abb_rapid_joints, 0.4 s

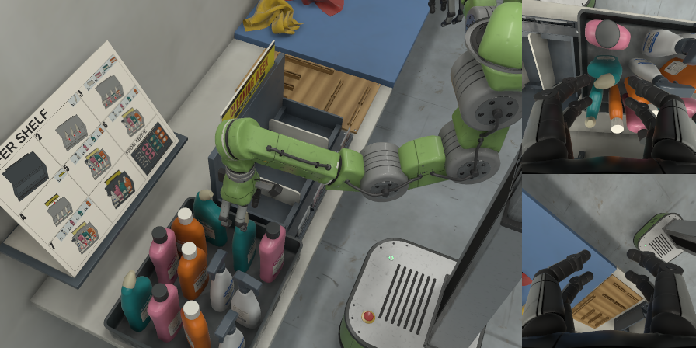R joints 64 -29 86 51 128 137 -70, 250 -538 211, 0 0 -100, -70 71 0, 50, tips 18 -33 146, 18 33 147, -18 33 147, -18 -33 146. L joints 25 -4 57 63 114 154 4, 477 383 222, 1 0 -100, -8 100 0, 51, tips 18 34 146, 18 -34 146, -18 -34 146, -18 34 146. Torso joints 828. Base. Camera 125 1020 1311, 26 -55 -79, -90 -43 0
T_ROB_R: MoveAbsJ [63.5,-29.3,85.8,51.1,127.7,137.5,-70.3], vmax, fine, tool0;
T_ROB_R: g_MoveTo 49.9;
T_ROB_R: Set_thumb [18.5,-32.8,146.1];
T_ROB_R: Set_index [18.4,33.2,146.6];
T_ROB_R: Set_middle [-18.4,33.2,146.6];
T_ROB_R: Set_ring [-18.4,-33.1,146.3];
T_ROB_L: MoveAbsJ [25.1,-4.1,57.2,62.5,114.5,154.3,3.8], vmax, fine, tool0;
T_ROB_L: g_MoveTo 51.4;
T_ROB_L: Set_thumb [18.4,33.6,146.5];
T_ROB_L: Set_index [18.4,-33.9,146.5];
T_ROB_L: Set_middle [-18.4,-33.9,146.5];
T_ROB_L: Set_ring [-18.4,33.9,146.5];
Set_torso [828.1];
Set_base [0.0,0.0,0.0];

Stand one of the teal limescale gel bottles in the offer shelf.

T_ROB_R: MoveAbsJ [63.6,-29.4,85.8,51.2,127.8,137.4,-70.3], vmax, fine, tool0;
T_ROB_R: g_MoveTo 50.1;
T_ROB_R: Set_thumb [18.5,-32.9,146.1];
T_ROB_R: Set_index [18.4,33.3,146.5];
T_ROB_R: Set_middle [-18.4,33.4,146.5];
T_ROB_R: Set_ring [-18.4,-33.2,146.2];
T_ROB_L: MoveAbsJ [25.3,-2.5,49.9,64.0,122.6,145.1,11.4], vmax, fine, tool0;
T_ROB_L: g_MoveTo 35.1;
T_ROB_L: Set_thumb [18.4,24.6,146.5];
T_ROB_L: Set_index [18.4,-25.3,146.5];
T_ROB_L: Set_middle [-18.4,-25.3,146.5];
T_ROB_L: Set_ring [-18.4,25.4,146.5];
Set_torso [829.0];
Set_base [-0.1,0.0,0.0];
